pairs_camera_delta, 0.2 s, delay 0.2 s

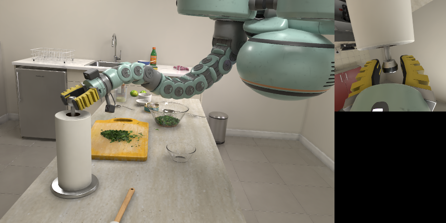R -273 -30 800, -65 50 -58, 74 24 -62, 43. Camera 504, 7 -95 -29

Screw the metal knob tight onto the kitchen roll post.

position x=+0 y=+0 z=+0 rotation rx=+1.3 ry=-17.7 rz=-5.5 grip=-1
